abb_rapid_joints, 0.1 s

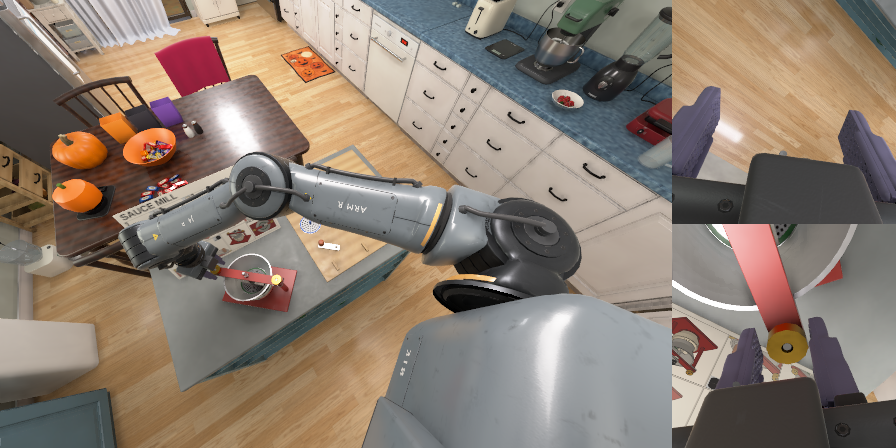R joints 90 -4 -128 47 -60 25 -43, 608 -57 1058, 0 0 -100, -18 98 0, 38. L joints -17 127 24 123 -72 31 141, 386 370 1331, 0 0 -100, 0 -100 0, 94. Torso joints 708. Base. Head -63 63. Camera 189 -56 1741, 21 -40 -89, -89 -45 0
T_ROB_R: MoveAbsJ [90.2,-3.8,-128.2,47.4,-60.4,24.9,-42.5], vmax, fine, tool0;
T_ROB_R: g_MoveTo 38.1;
T_ROB_L: MoveAbsJ [-16.9,127.0,24.2,122.6,-71.7,30.7,141.2], vmax, fine, tool0;
T_ROB_L: g_MoveTo 94.0;
Set_torso [707.7];
Set_base [0.0,0.0,0.0];
Set_head [-63.1,63.1];

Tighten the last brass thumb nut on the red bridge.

T_ROB_R: g_MoveTo 0.1;
Set_base [0.0,0.1,0.0];
Set_head [-63.0,63.0];
